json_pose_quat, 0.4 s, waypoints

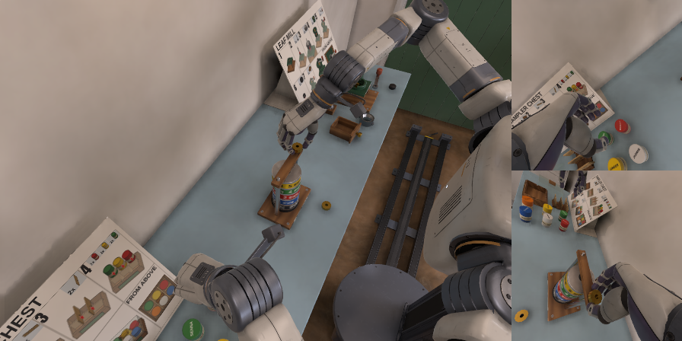R 497 -10 1061, 0 -1 -100, 63 77 -1, 25, tips 15 27 125, 21 67 125, 4 67 126, -13 67 122, -28 70 110. L 489 404 1067, 0 0 -100, -100 5 0, 41, tips 15 -19 124, 21 -74 125, 4 -75 125, -13 -75 122, -28 -77 110. Base. Camera 311 505 1657, 33 -52 -79, -87 -50 -3
{"right": {"position": [0.497, -0.010, 1.061], "rotation": [0.003, 0.336, 0.942, -0.004], "gripper": 0.025, "thumb": [0.015, 0.027, 0.125], "index": [0.021, 0.067, 0.125], "middle": [0.004, 0.067, 0.126], "ring": [-0.013, 0.067, 0.122], "little": [-0.028, 0.070, 0.110]}, "left": {"position": [0.489, 0.404, 1.067], "rotation": [0.000, 0.690, -0.723, -0.001], "gripper": 0.041, "thumb": [0.015, -0.019, 0.124], "index": [0.021, -0.074, 0.125], "middle": [0.004, -0.075, 0.125], "ring": [-0.013, -0.075, 0.122], "little": [-0.028, -0.077, 0.110]}, "base": [0.000, 0.000, 0.000]}

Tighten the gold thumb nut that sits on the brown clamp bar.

{"right": {"position": [0.498, -0.010, 1.061], "rotation": [0.000, 0.372, 0.928, 0.001], "gripper": 0.006, "thumb": [0.016, 0.044, 0.120], "index": [0.021, 0.059, 0.124], "middle": [0.004, 0.062, 0.124], "ring": [-0.013, 0.062, 0.122], "little": [-0.028, 0.064, 0.110]}, "left": {"position": [0.490, 0.404, 1.067], "gripper": 0.040, "little": [-0.028, -0.077, 0.109]}}
